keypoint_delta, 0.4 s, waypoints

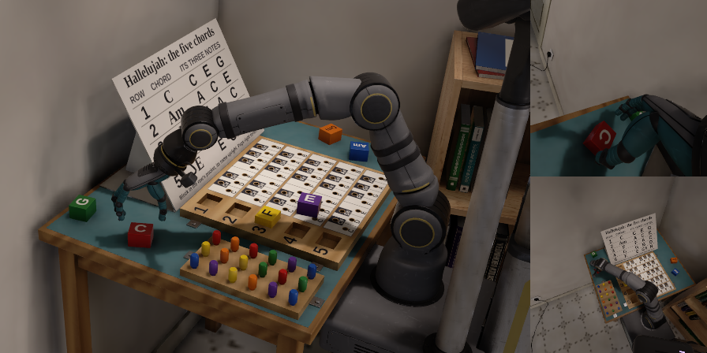R -175 849 1218, 1 100 -1, -100 1 3, 63, tips 12 1 104, 20 77 105, 5 77 105. Base. Camera 918, 4 52 85, 100 -7 0

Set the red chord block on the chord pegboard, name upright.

R500516505498501501498499499t500500500i500500500m500500500 B500500500
